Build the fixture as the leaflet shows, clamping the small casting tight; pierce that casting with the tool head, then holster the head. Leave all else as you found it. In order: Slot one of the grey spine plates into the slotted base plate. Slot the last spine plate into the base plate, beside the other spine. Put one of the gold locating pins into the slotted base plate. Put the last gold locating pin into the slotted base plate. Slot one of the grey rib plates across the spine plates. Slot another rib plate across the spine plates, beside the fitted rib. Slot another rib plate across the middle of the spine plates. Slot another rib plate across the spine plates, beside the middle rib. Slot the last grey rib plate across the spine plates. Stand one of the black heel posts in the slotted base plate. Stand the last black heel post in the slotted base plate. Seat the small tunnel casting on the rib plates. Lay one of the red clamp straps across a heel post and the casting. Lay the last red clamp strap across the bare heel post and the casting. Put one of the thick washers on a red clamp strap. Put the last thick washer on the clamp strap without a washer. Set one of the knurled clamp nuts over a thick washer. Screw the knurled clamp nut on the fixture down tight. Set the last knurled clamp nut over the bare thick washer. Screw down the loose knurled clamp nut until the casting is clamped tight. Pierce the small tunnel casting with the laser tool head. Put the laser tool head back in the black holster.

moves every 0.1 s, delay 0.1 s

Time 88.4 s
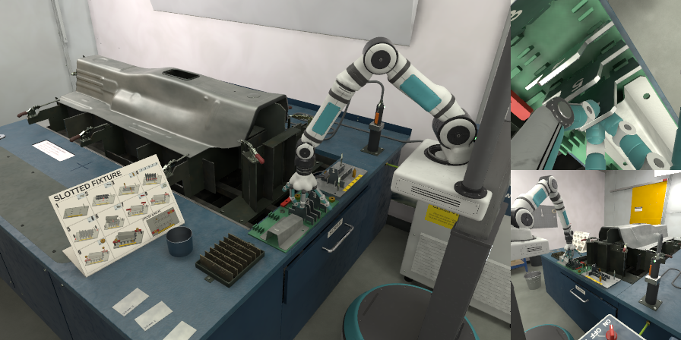C529 R545723577500600500438500422002t500492646i605466636m506508647r494508647l395466636e597573567

Ri494502504l506502504
Ri494502504l506502504
Rl507502504
Ri495502503l507502504
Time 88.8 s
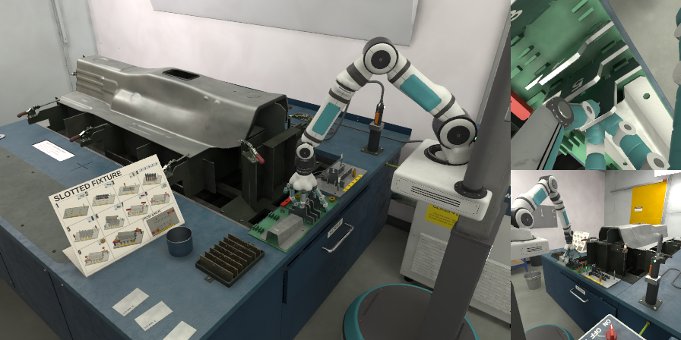C529 R545723577500600500438500422002t500492646i598468641m506508647r494508647l402468641e597573567

R501497500i495502503l507502504
hold
Ri497501502r509487490l504501502
hold
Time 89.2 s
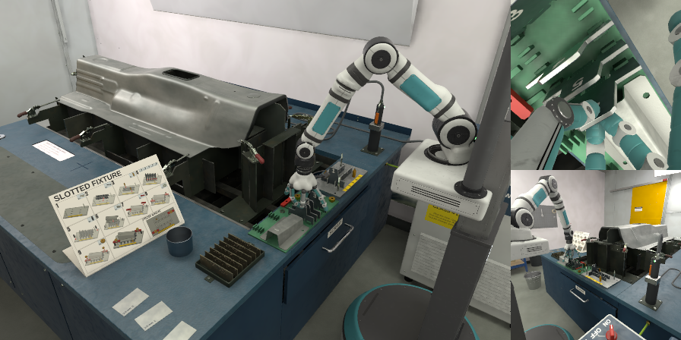C529 R545723577500600500438500422002t500492646i594470643m506508647r494508647l409470645e597573567

hold
R501493500
R501487500
R502478500
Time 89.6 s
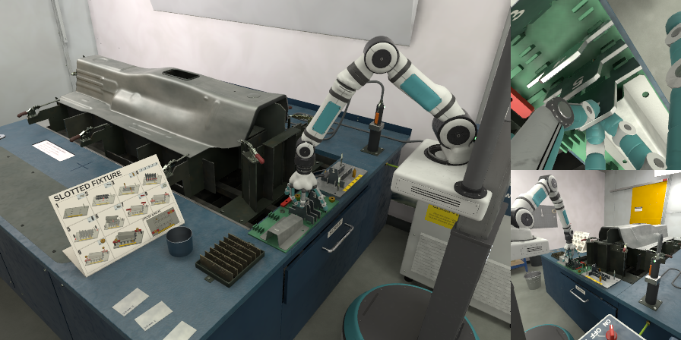C529 R545722577500600500438500422002t500492646i593470644m506508647r494507647l410471645e598573567

R502470501
R502459502
R505454505
R511459514
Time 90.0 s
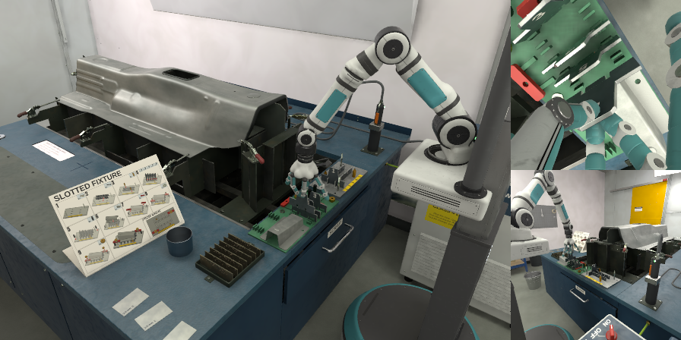C529 R545707578500600500438500422002t500492646i592470644m506508647r494507647l410471645e605565566

R517470524
R524482535
R530490543
R534494547
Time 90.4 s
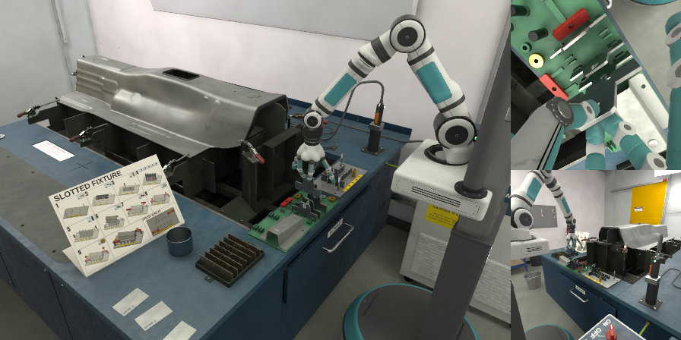C529 R553697590500600500438500422002t500492646i592470644m506508647r494507647l410471645e616557569

R534495548500500500500
R534494548
R534495548
R533494548
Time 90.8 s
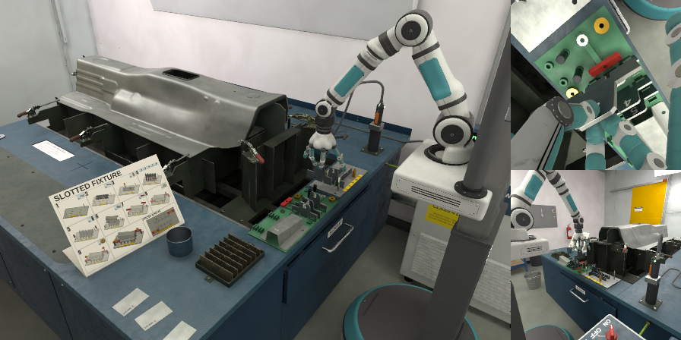C529 R567695611499600499438499422002t500492646i592470644m506508647r494507647l410471645e624554577

R534494548
R534494548
R533495548
R532497547
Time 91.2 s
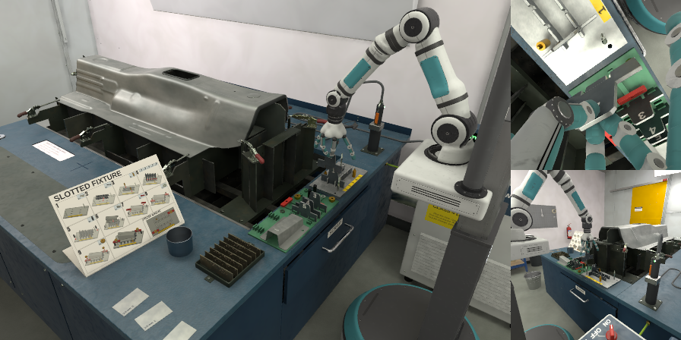C529 R581693631499600499438499422002t500492646i592470644m506508647r494507647l410471645e631554585

R531500544
R524510534
R516522522
R508533511
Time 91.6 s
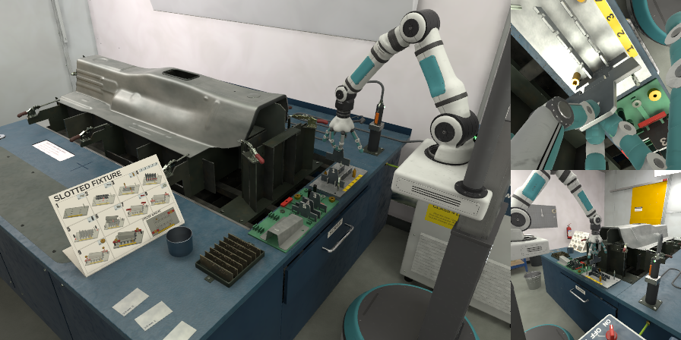C529 R593696648499600499438499422002t500492646i592470644m506508647r494507647l410471645e634556593

R503537503
R501530500
R500518499
R501507499
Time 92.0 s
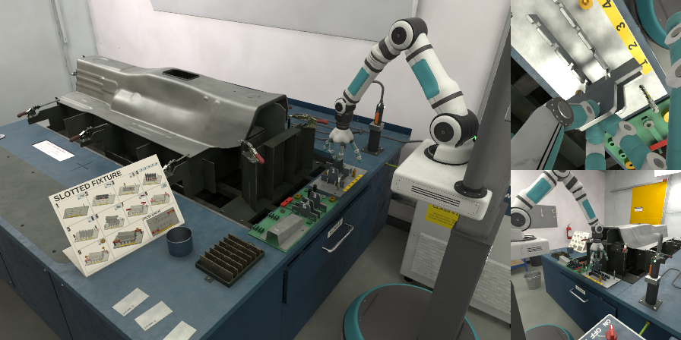C529 R594711650500600499438499422002t500492646i592470644m506508647r494507647l410471645e629565603

R501501499
hold
hold
hold
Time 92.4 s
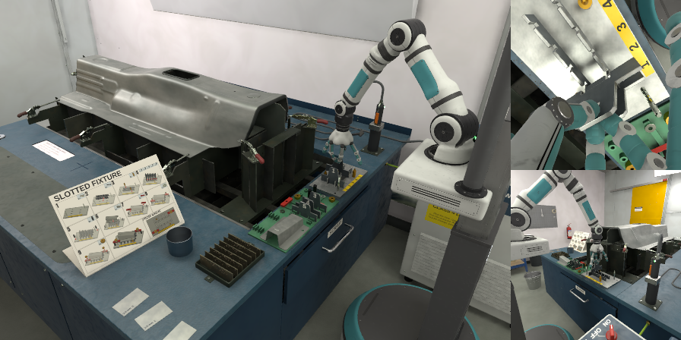C529 R594712650500600500438500422002t500492646i592470644m506508647r494507647l410471645e629565603

Rt500517488i501500499m491488490
hold
hold
R500499500t500517489i498500501m491487491
hold
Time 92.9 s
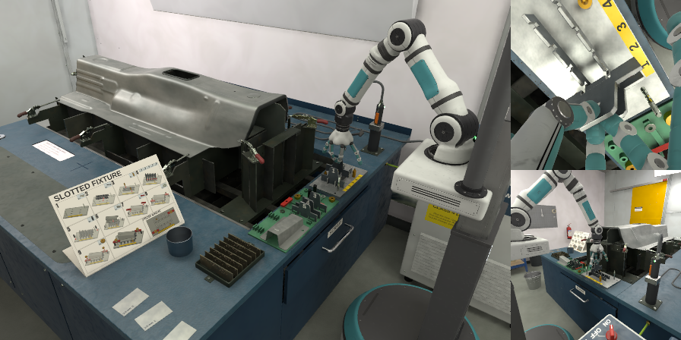C529 R594712650500600500438500422002t500492646i593470644m506508647r494508647l410471645e629565603

R501499499
hold
hold
R501501500
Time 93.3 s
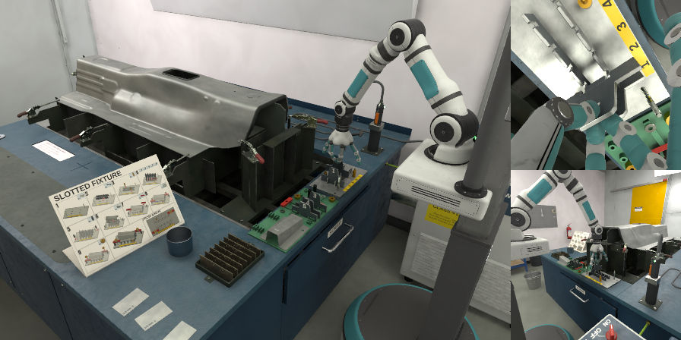C529 R594712650500600500438500422002t500492646i591470645m506508647r494508647l410471645e629565603

R501505500500500501500
R502507500
R502506500
R501505500
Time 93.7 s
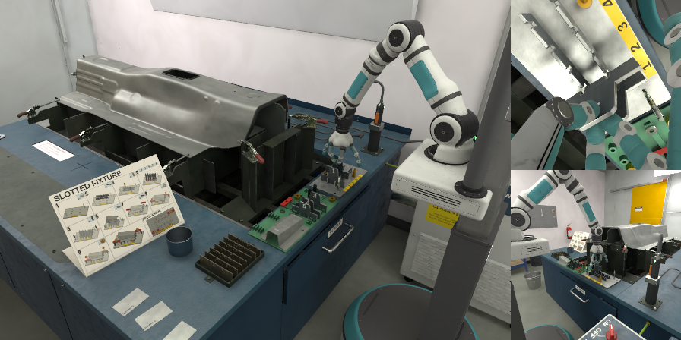C529 R594714650499600500438499422002t500492646i591470645m506508647r494508647l410471645e628566604

R500505499
hold
hold
hold
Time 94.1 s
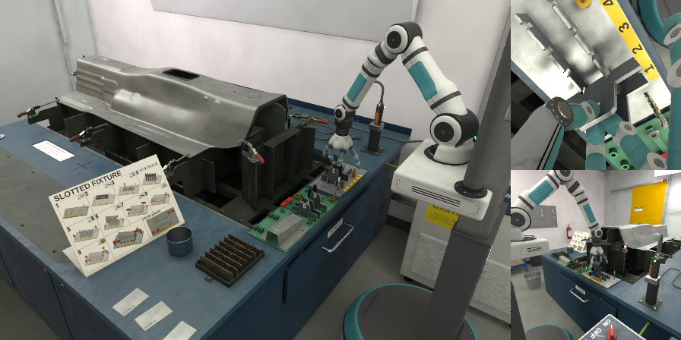C529 R594717650499600500438499422002t500492646i591470645m506508647r494508647l410471645e627568606

hold
R502500500500499500500
R502502500
R501503500
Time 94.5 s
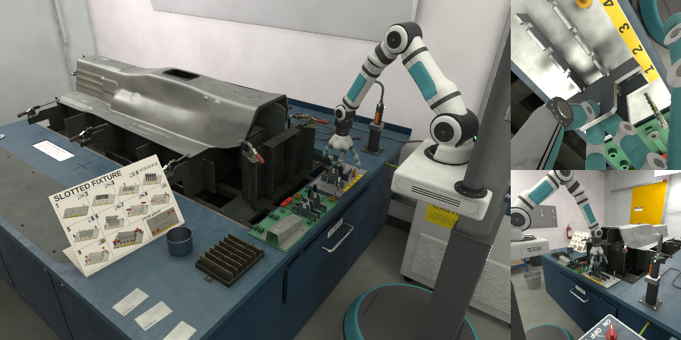C529 R594717650499600500438499421002t500492646i591470645m506508647r494508647l410471645e627568606

R501504500
hold
hold
hold
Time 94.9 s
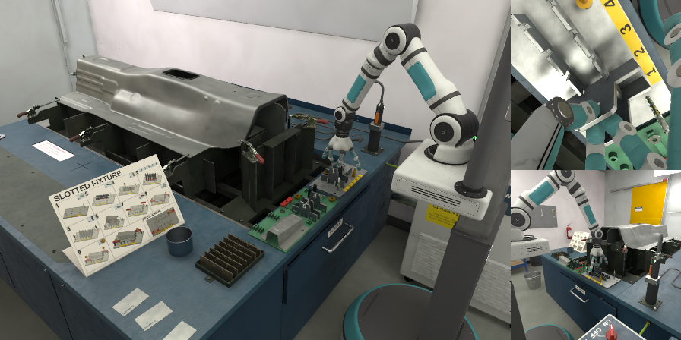C529 R594719650499600500438499421002t500492646i591470645m506508647r494508647l410471645e627569607

R501502500
R501505500
R501507500
R501505500
R501502499
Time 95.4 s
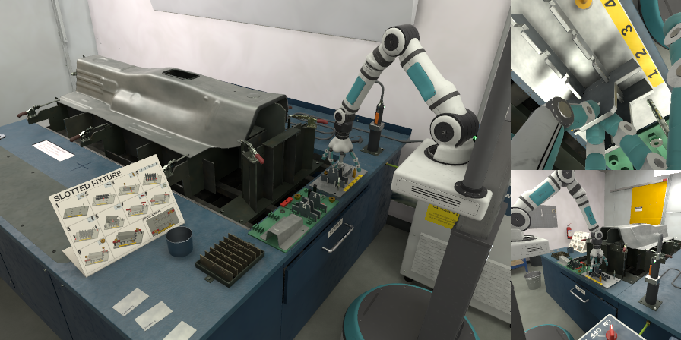C529 R594721650499600500439499421002t500492646i591470645m506508647r494508647l410471645e626571608

R501501499
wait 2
R501500499
Rt500513492m493490493r506490493
Rt500505498m498497498r502496498
Rt500499500m500501500r500501500
hold
Rt500499499m500500499r500500499
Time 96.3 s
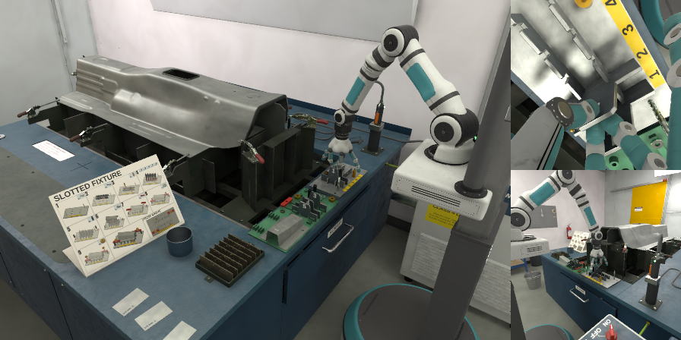C529 R594721650499600500438499421005t500491647i591470645m507509648r493509647l410471645e625571608

Rm501500499r500500499
R501499500t500497500m502502500r499502500
Rt500494500i507498496m503504500r498504500l492498496
Rt500494500i513496492m502503500l487496492
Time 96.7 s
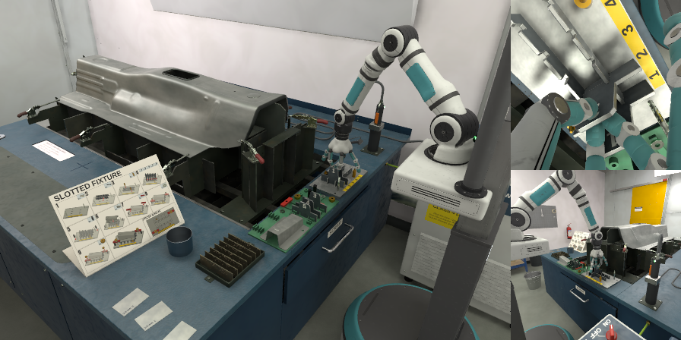C529 R594722650499600500439499421011t500487646i592470644m509511647r492511647l409470644e625571608

Rt500497500i513496492l483494488
Ri512496491
Ri509497493l491497493
Ri507498494l493498495
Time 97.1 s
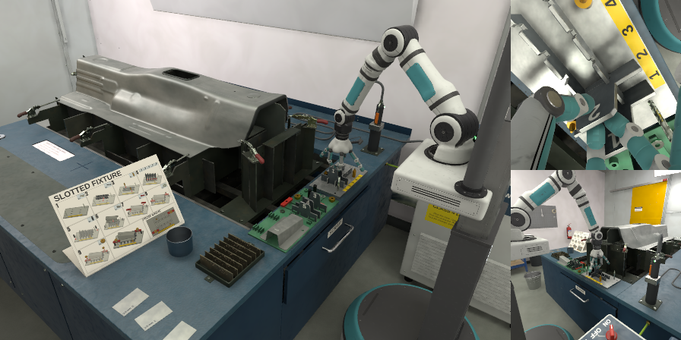C529 R594722650499600500438499421016t500484646i606465635m510513647r491513647l393465634e625571608

Ri505498495l496499497
Ri503499497l498500498
R501498499l499500499
R501494499
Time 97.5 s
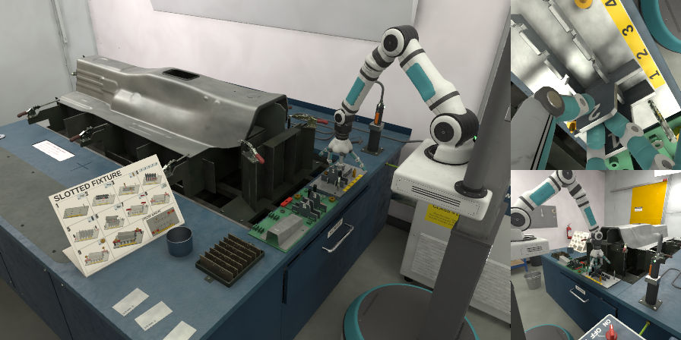C529 R594722650499600500438499421016t500484646i612463630m510513647r491513647l389464630e625571608

R501488499
R501480500
R500475498t500501501m499499500r501499500
R496478490
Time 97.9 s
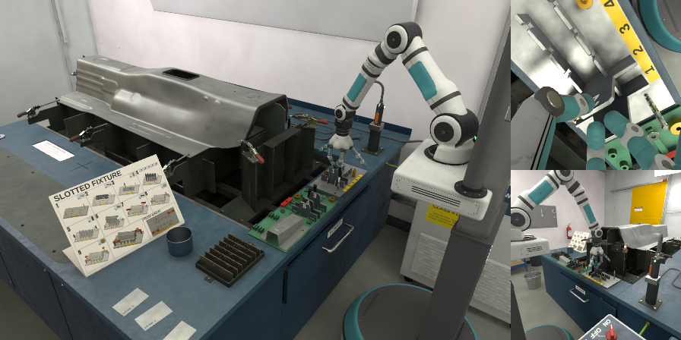C529 R594714650499600500438499421016t500484647i612463629m510513647r491513647l387463629e628566604

R490484479t500501500
R482490466
R476494456
R473496450
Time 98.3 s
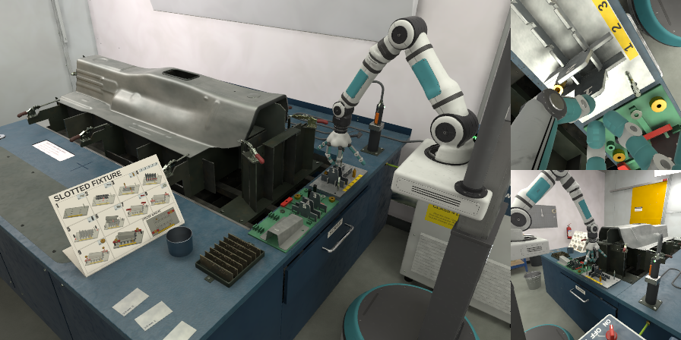C529 R588709639499600500438499421013t500485647i612463629m509512647r491512647l387463629e627562598

R473496449500500500500
R473495449
R473496450
R476496454499500500500
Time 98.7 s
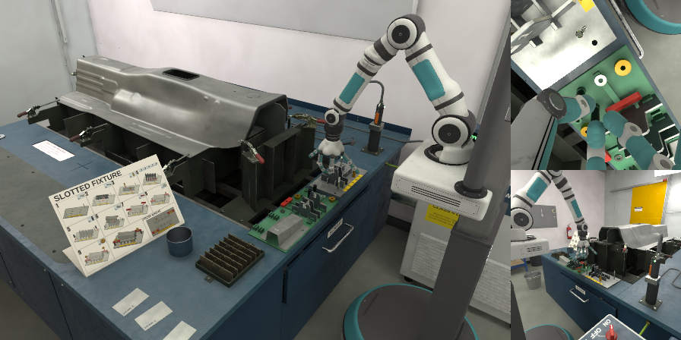C529 R575708614500600501438500421013t500485647i612463629m509512647r491512647l387463629e620559584

R479496460
R485497471
R492498483
R497499493
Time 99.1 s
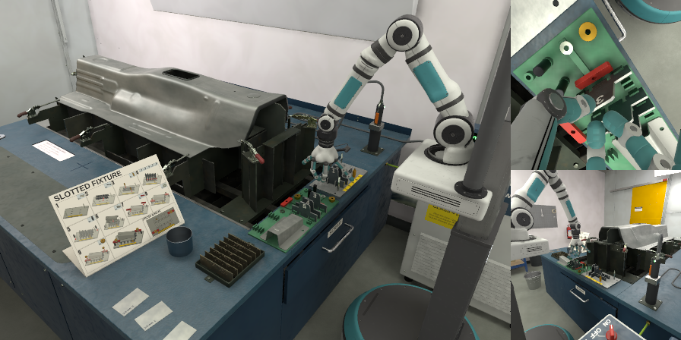C529 R567707601500600501438500421013t500485647i612463629m509512647r491512647l387463629e617558577

R500499498
hold
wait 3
R502499501
hold
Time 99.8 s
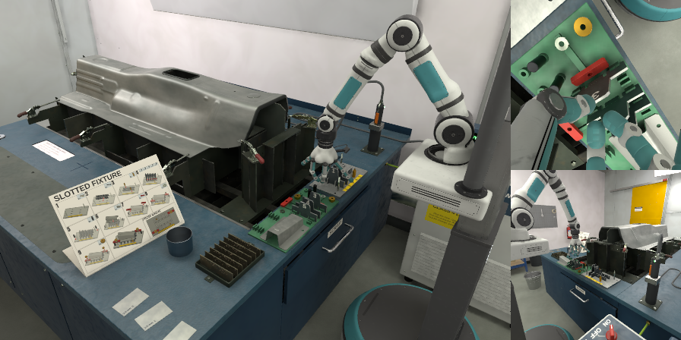C529 R567707600500600500438500421013t500485647i612463629m509512647r491512647l387463629e617558577

hold
hold
R498506499
R493513497
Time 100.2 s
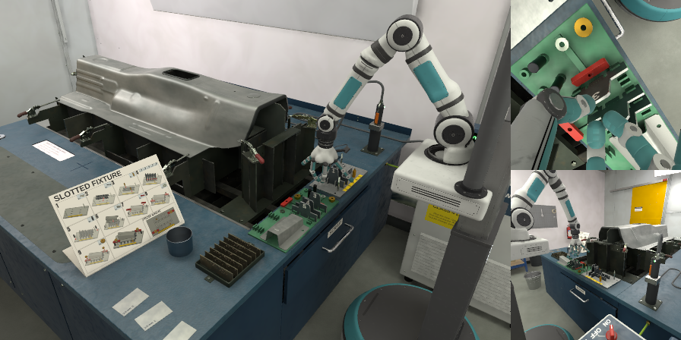C529 R567707601500600500438500421013t500485647i612463629m509512647r491512647l387463629e617558577

R488522495500501499500
R486528495
R491527497
R498522499
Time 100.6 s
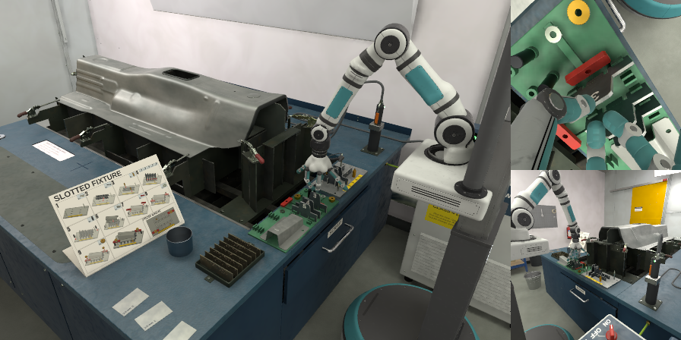C529 R561719599501600500438501422013t500485647i612463629m509512647r491512647l387463629e607567579

R501516500
R502511500
hold
R501500500
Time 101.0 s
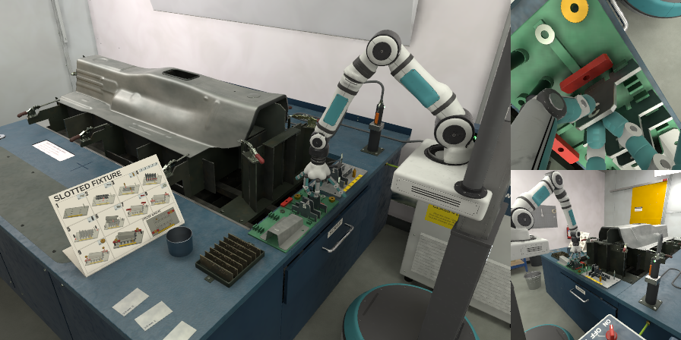C529 R561724599501600500438500422013t500485647i612463629m509512647r491512647l387463629e604570580

hold
Rt500504500m497497500r502497500
Rt500505500m496495500r503495500
Rt500505500r503495500
Rt500505500m496494500r504495499
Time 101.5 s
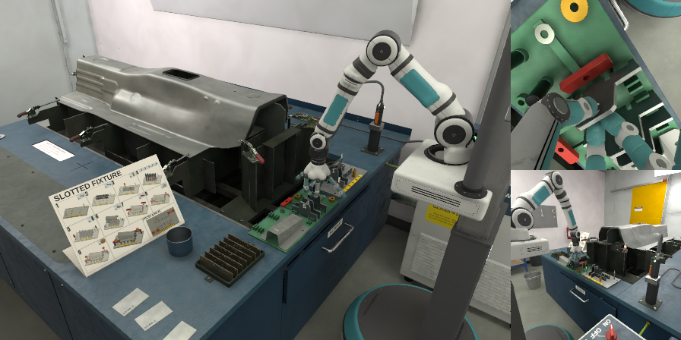C529 R561724598501600500438500422006t500489647i612463629m507509648r493509648l387463629e604570580

Rt500500499m495494501r505494501
Rt500507496i499501501m495494495r505494496l502501502
Rt500513491i494502505m491489489r508490490l506502505
Rt500519488m489487486r511487486l506502505
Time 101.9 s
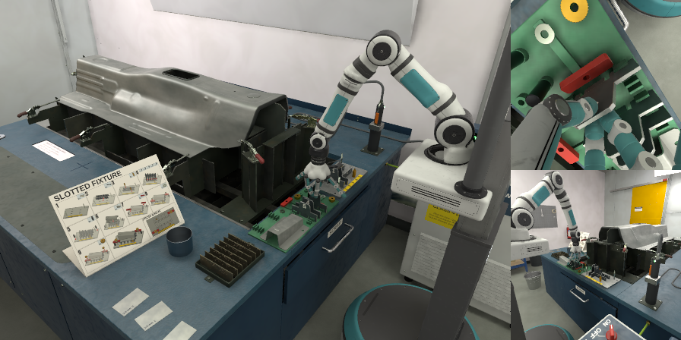C529 R561724598501600500438500422003t500490647i612464630m506506649r494507649l388464630e604570580

Rt500517489i494502505l506502505
Ri494502505r511487489l506502505
Rt500516490i494502505m490486489l506502505
Ri494502504l506502504
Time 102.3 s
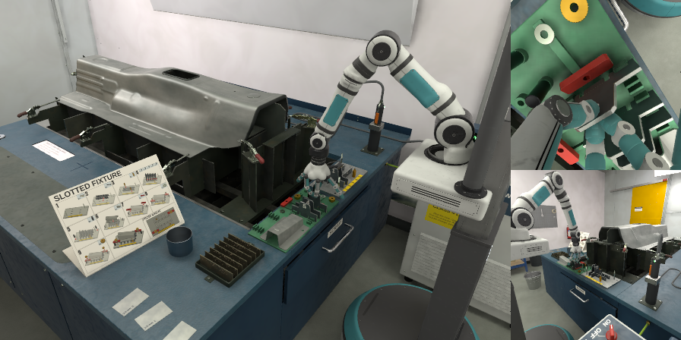C529 R561724598501600500438500422002t500492646i604466636m506507647r494507647l396466636e604571580

Ri494502504l506502504
Ri493502504l507502504
Ri493502504l507502504
R501498500i494502504l507502504
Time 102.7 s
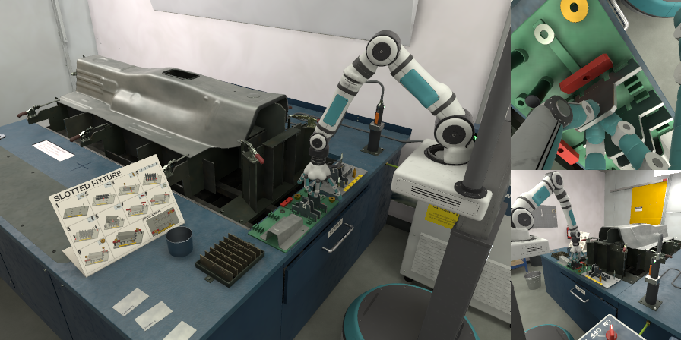C529 R561724598501600500438500422002t500492646i597469641m506507647r494507647l403469641e604571580

Ri494502503l506502503
hold
Ri498501500l503501501
Ri499500500
R501497500
R501493500
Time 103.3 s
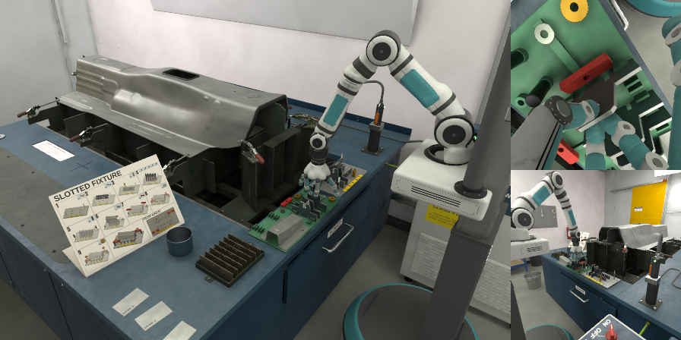C529 R561724598501600500438500422002t500492646i589471645m506507647r494507647l411471645e604570580

R501487500
R501478500
R502470501
R505465505
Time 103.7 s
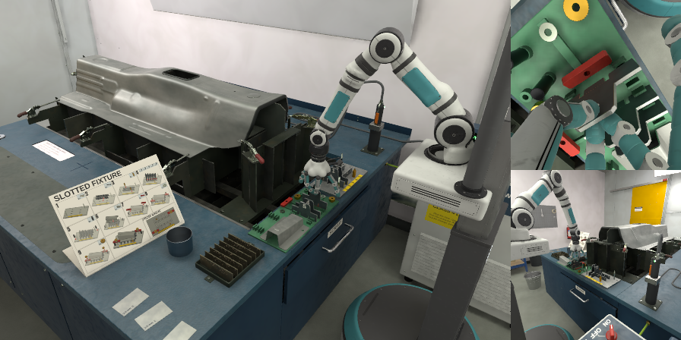C529 R561719598501600500438500422002t500492646i589471645m506507647r494507647l411471645e607567579

R509465512t500517489m490487490r510487490
R517472525
R525480538
R531485546
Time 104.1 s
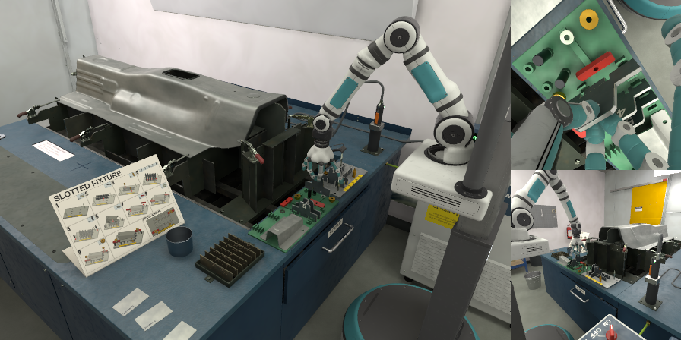C529 R566705606500600500438500422002t500492646i589471645m506507647r494507647l411471645e619558580

R533486548
R533487548501500500500
R533487548
R533487549
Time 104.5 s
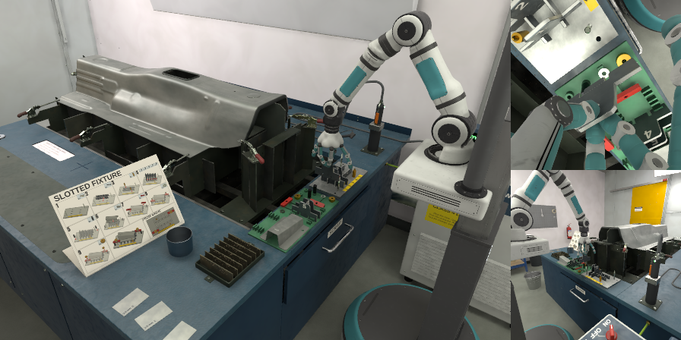C529 R580699627500600500438500422002t500492646i589471645m506507647r494507647l411471645e628556587

R533487549
R532488548
R530492544
R524503534
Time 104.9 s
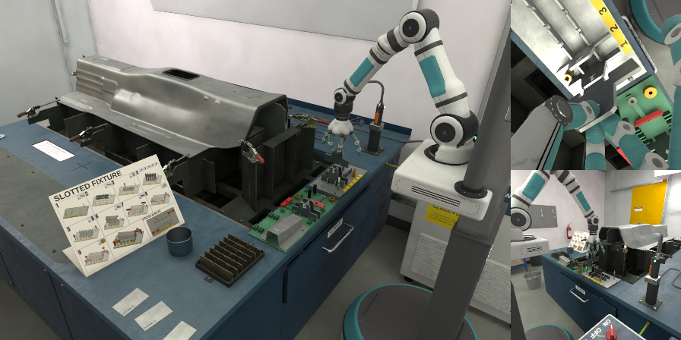C529 R594695648500600500438500422002t500492646i589471645m506507647r494507647l411471645e635556595

R516517523
R508531512
R503538504
R501531500
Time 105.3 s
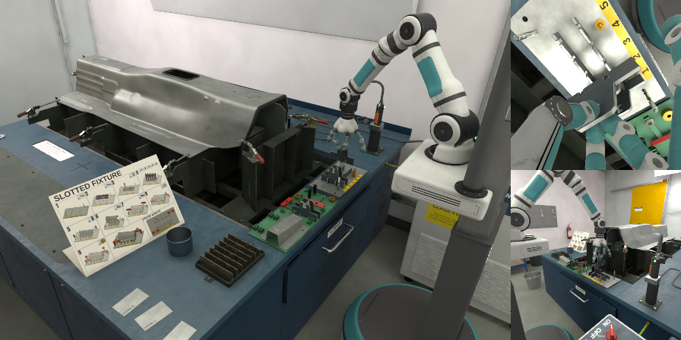C529 R599702656500600500438500422002t500492646i589471645m506507647r494508647l411471645e634561601

R501519499
R501507499
R501501499
hold
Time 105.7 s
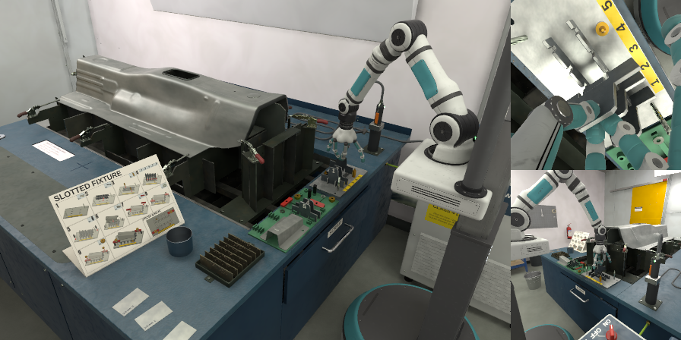C529 R600712657500600500438500422002t500492646i589471645m506507647r494508647l411471645e631566607

hold
hold
hold
R500499499
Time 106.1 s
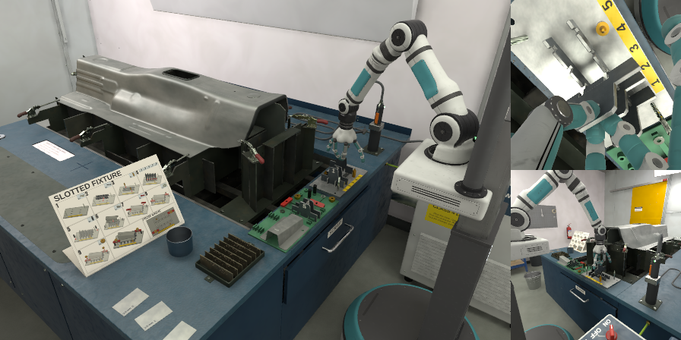C529 R600712657500600500438500422002t500492646i589471645m506507647r494508647l411471645e631566607

hold
hold
Rm490488491r511487490
hold
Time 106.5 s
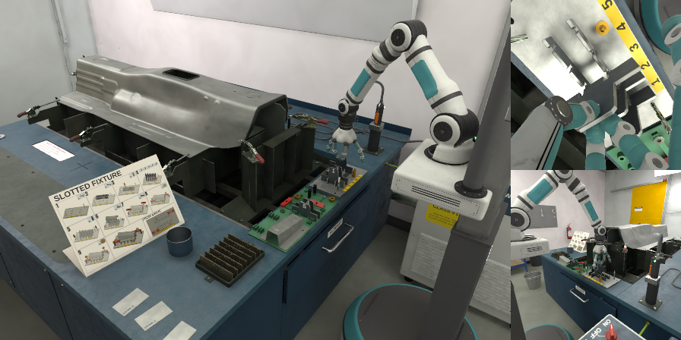C529 R599712657500600500438500422002t500492646i589471645m506507648r494508647l411471645e631566607

R501499500
R501502500499500501500
R502506500498501502500
R502508500498501501500
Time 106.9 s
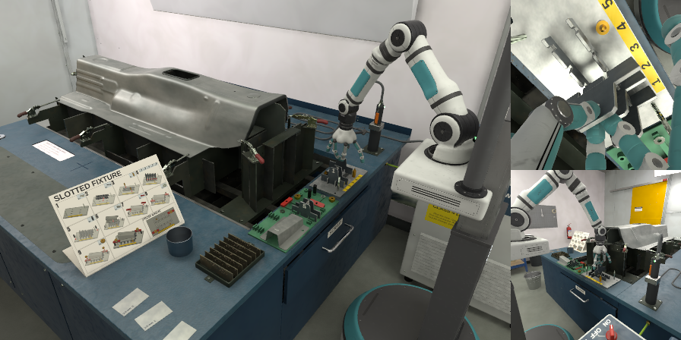C529 R599713657499600499437499422002t500493646i589471645m506508648r494508647l411471645e631567607

R501508500
R500507500
R501505500
R501502499
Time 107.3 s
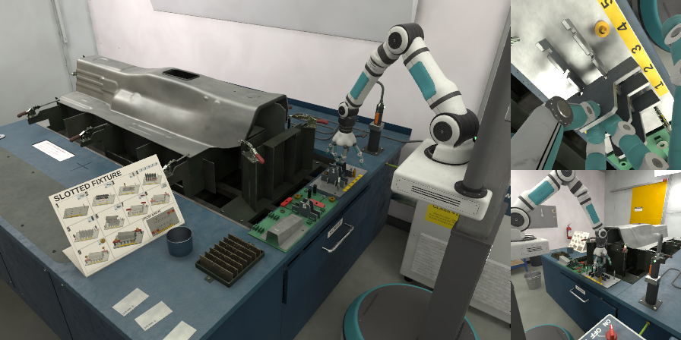C529 R600718657499600498437498422002t500493646i589471645m506508648r494508647l411471645e630570610

hold
hold
hold
R501500500498499502500
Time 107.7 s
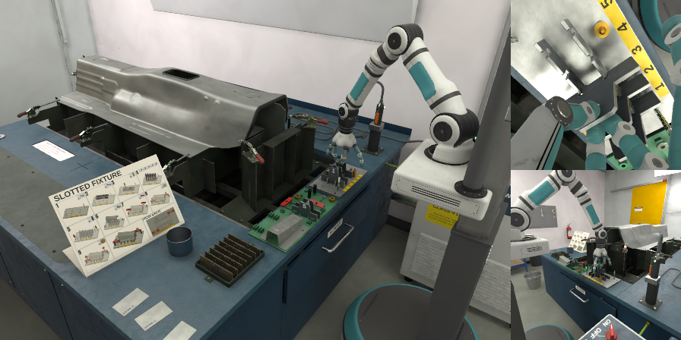C529 R600718657499600498437498422002t500493646i589471645m506508648r494508647l411471645e630570610

R501501501497499503500
R501503500
R501504499499500501500
hold
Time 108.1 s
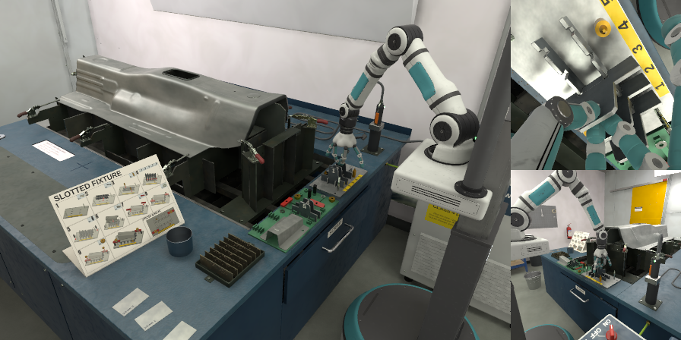C529 R599720657496600495438494422002t500493645i589471645m506508648r494508647l411471645e630571612

hold
hold
R501502500
R501505500
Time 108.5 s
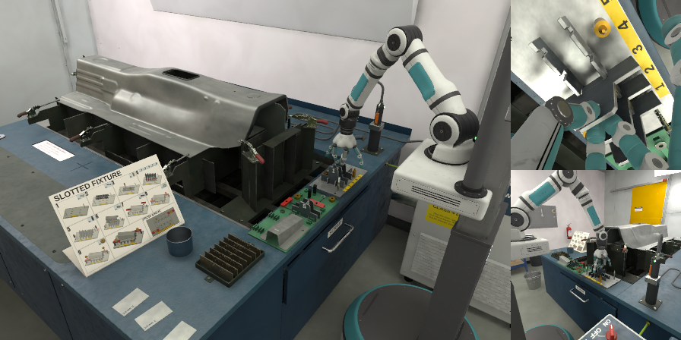C529 R600720657496600495438493422002t500493645i589471645m506508648r494508647l411471645e630572612

R501507500
R501506499
R501503499
Rt500517489m489487490r512486489
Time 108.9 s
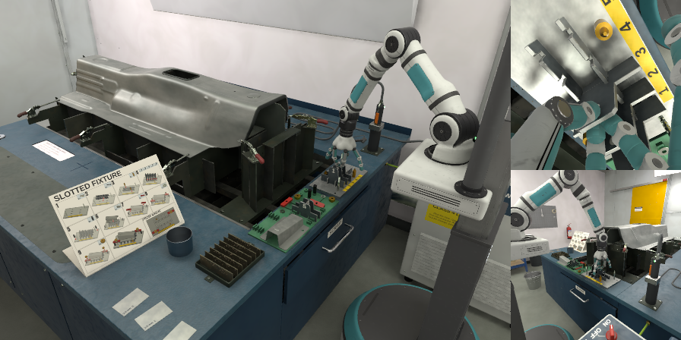C529 R600723657496600495438493422002t500493645i589471645m506508648r494508647l411471645e630573614

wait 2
R501500499
Rt500513492m492490493r509489492
Rt500504498m497497498r503496498
Rt500499500m500501500r500501500
R501500499
Rt500499499m500500499r500500499
Rm500500499r500500499
Rt500497499m501502499r499502499
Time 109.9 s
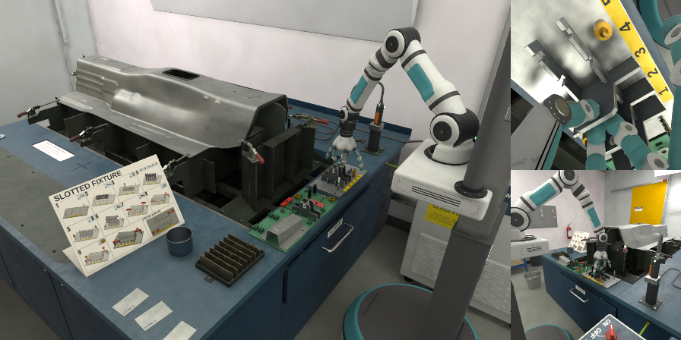C529 R600723657496600495438493422006t500491646i589471645m507510648r493510648l411471645e630574614

Rt500493500i508498496m503505499r497504499l492497496
Rt500493501i513496493m503503499l487496492
Rt500496502i513496492r499502500l487496492
Rt500499501i513496491m501500500l488496492
